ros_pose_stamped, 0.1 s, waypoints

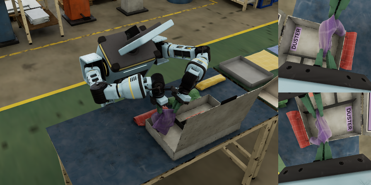R 554 -66 204, 0 10 -99, 100 0 0, 2. L 553 38 164, 0 -43 -90, -100 1 0, 12. Base. Camera 1553 -793 1272, -68 41 -61, 52 86 -1
right_pose: {position: {x: 0.5538, y: -0.0662, z: 0.2042}, orientation: {x: -0.707, y: -0.705, z: -0.036, w: 0.037}}
right_gripper: {position: 0.0024}
left_pose: {position: {x: 0.5535, y: 0.0377, z: 0.1635}, orientation: {x: 0.685, y: -0.694, z: 0.157, w: 0.158}}
left_gripper: {position: 0.0121}
base: {forward: 0.0000, left: 0.0000, turn_left: 0.000}

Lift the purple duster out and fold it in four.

right_pose: {position: {x: 0.5538, y: -0.0662, z: 0.2082}, orientation: {x: -0.707, y: -0.705, z: -0.041, w: 0.037}}
right_gripper: {position: 0.0004}
left_pose: {position: {x: 0.5532, y: 0.0366, z: 0.1581}, orientation: {x: 0.679, y: -0.687, z: 0.184, w: 0.185}}
left_gripper: {position: 0.0074}
base: {forward: 0.0001, left: 0.0005, turn_left: 0.000}
